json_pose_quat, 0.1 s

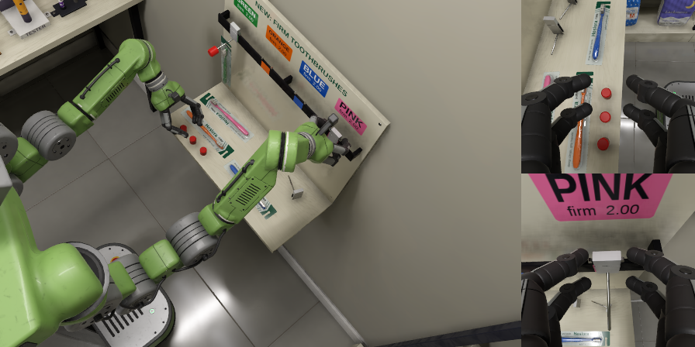R 725 -232 374, 76 -1 -66, -1 -100 0, 40, tips 18 -28 147, 18 28 147, -18 28 147, -18 -28 147. L 539 106 139, 13 -69 -72, -99 -7 -12, 36, tips 18 26 147, 18 -26 147, -18 -26 147, -18 26 147. Base. Camera 176 -468 1389, 32 24 -92, 76 -64 10
{"right": {"position": [0.725, -0.232, 0.374], "rotation": [0.002, 0.910, -0.005, 0.415], "gripper": 0.040, "thumb": [0.018, -0.028, 0.147], "index": [0.018, 0.028, 0.147], "middle": [-0.018, 0.028, 0.147], "ring": [-0.018, -0.028, 0.147]}, "left": {"position": [0.539, 0.106, 0.139], "rotation": [0.214, 0.661, -0.649, 0.310], "gripper": 0.036, "thumb": [0.018, 0.026, 0.147], "index": [0.018, -0.026, 0.147], "middle": [-0.018, -0.026, 0.147], "ring": [-0.018, 0.026, 0.147]}, "base": [0.000, 0.000, 0.000]}

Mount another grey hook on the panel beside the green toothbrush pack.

{"right": {"position": [0.720, -0.232, 0.379]}, "left": {"rotation": [0.214, 0.661, -0.649, 0.311], "gripper": 0.037}}
